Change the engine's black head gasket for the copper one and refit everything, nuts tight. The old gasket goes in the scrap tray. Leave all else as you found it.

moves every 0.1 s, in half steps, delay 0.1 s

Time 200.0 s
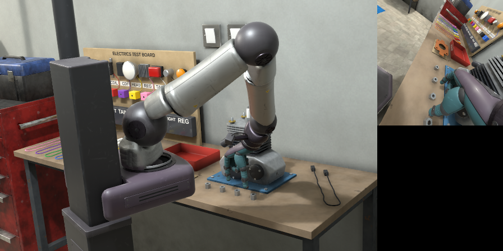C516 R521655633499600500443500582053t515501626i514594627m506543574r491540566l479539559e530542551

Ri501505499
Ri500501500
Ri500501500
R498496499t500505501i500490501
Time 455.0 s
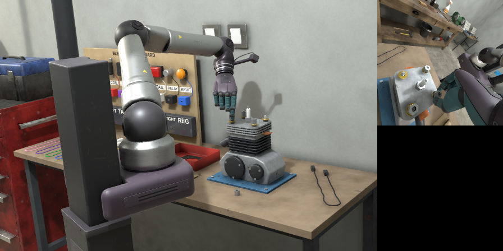C516 R522612667500600500496500400005t516533624i516560626m507545564r490543557l478542552e449541645

Rt502510497i502487496
Rt501505499i501494498
R499498498t500499500i500500499m500500501r500500501l500500501
R499498498500496500500t500498500i500502500
R499498498500490500500t500496500i500504500
R499498496500462500500t500493500i500506500m500500502r500499502l501499502
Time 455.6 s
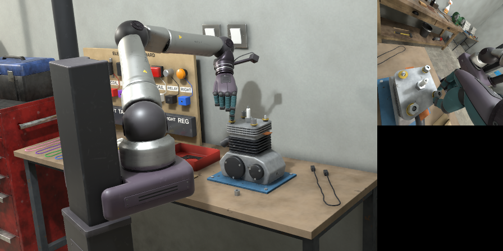C516 R522612668500600500497500400008t516531624i515563626m507545564r490543557l478542552e449542645

R499498496500422500500t500496500i500506499m500501504r500498504
R499498496500386500500t499498500i499503499m500499506r500500504l501497504
R499496496500366500500m500500504r500500504
R501496496500358500500r500500503l500499502
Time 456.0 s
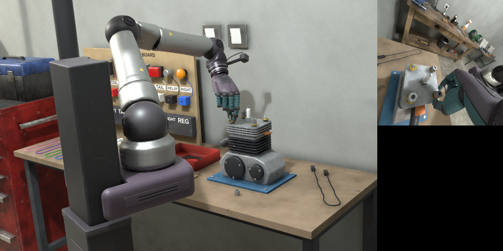C516 R522612668500600500537500407015t515526624i515568625m507545569r490542561l478539555e443537641

R501498498499354498500m500500502l500500502
R499498498499354498500r500500502
R498500499499354498500m499500502l501500502
R498500499500354500500m499500502r500500502l501500502
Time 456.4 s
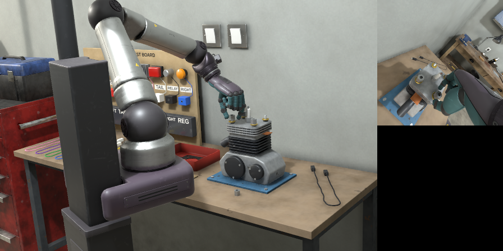C516 R522612667499600500592501461015t515526624i515568625m507544571r490541564l478539558e436524625

R498500499500354500500r500499501
R499500498502370499500m500500502
R499498498504394499500r500499501
R499496498504416499500m500500501
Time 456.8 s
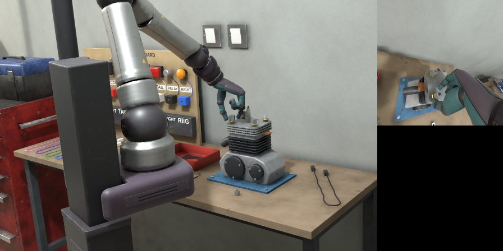C516 R522613667499600499594502535015t515526624i515568625m506544573r490541565l479539559e446510605

R499496498502430499500m500500501e573476441
R499496496502434499500
R501496498502438499500e563490458
R501496496502440499500
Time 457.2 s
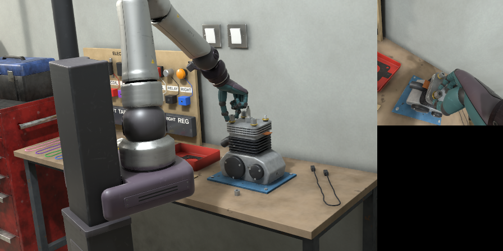C516 R521613668499600499572501569015t515526624i515568625m506544574r490540566l479539559e459505595

R501496496501442498500
R501496498501442498500
R501496498502438499500
R499498498500426500500e556504491
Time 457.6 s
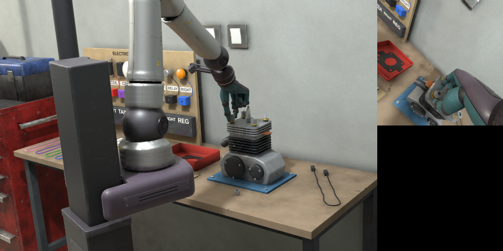C516 R522612667500600499547501588015t515526624i515568625m506544574r490540566l479539559e469504589

R500496500502414501500
R500496500502402501500
R500496500502386501500
R499498498502370499500
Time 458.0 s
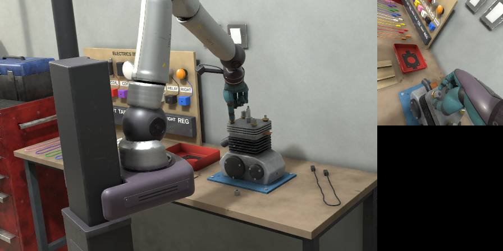C516 R522612668500600499503501600015t515526624i515568625m506544574r490540566l479539559e478505588

R499498498502360499500
R501500496502356501500
R501500496501356502500e591558561
R500500494501368502500t500504500i501494500
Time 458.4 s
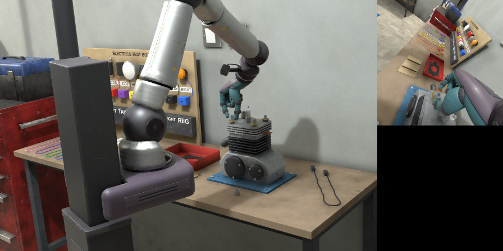C516 R522612668500600500433500575015t515526624i515568625m506544574r490540566l479539559e492510593

R501500496498408501500i501491500
R499500496498452501500t500504500i500497500
R499500496498490501500t500503500i500497500
R499500496500520500500t500503500i500498500
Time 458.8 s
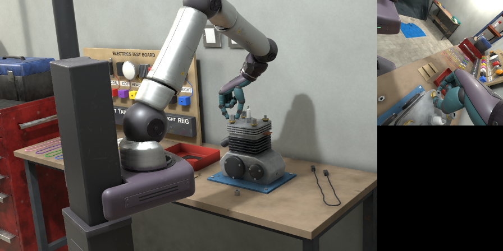C516 R522612668500600500406500534008t515530624i515563625m506544574r490540566l479539559e502518601

R499498496500562500500t500499500i500501500
R501498496499600498500t501505499i501496499m500499499r500500499
R501498496499628498500t501512496i501489496m500500497r500500497l500500498
R501498496500640500500t502520493i503482493
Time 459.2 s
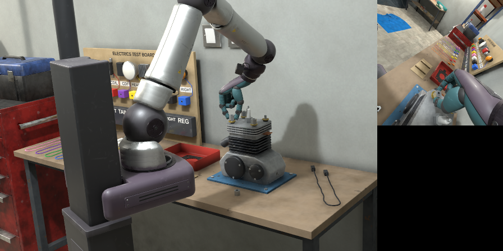C516 R522612668500600500423500563006t515531624i516561625m506544574r490540566l479539559e499515598

R501498496502644499500i503483494m500500497r500500497l501500497
R501498496502640499500t503518494m500500497r500500497
R499498496502624499500m500500497l501501497
R499498496499608498500m500500497r500500497
